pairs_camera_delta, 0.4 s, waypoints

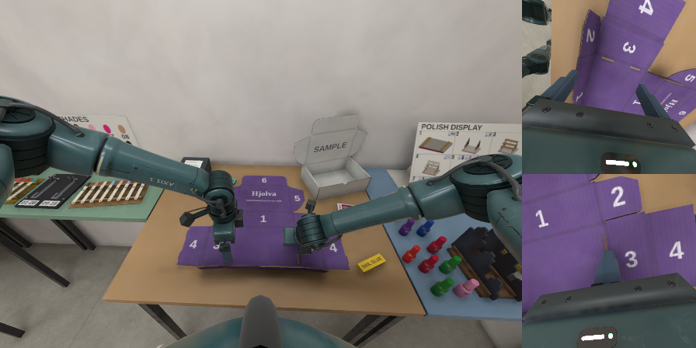R 119 215 654, 1 42 91, 100 2 -2, 0. L -89 181 572, 0 72 69, -8 -69 72, 105. Base. Head 0 40. Camera 1428, 0 -77 -64

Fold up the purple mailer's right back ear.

R: position x=+0 y=+0 z=+0 grip=+4 | L: position x=-11 y=+39 z=-11 rotation rx=+12.3 ry=-3.3 rz=-1.1 | base forward=+0 left=+0 turn_left=+0.0
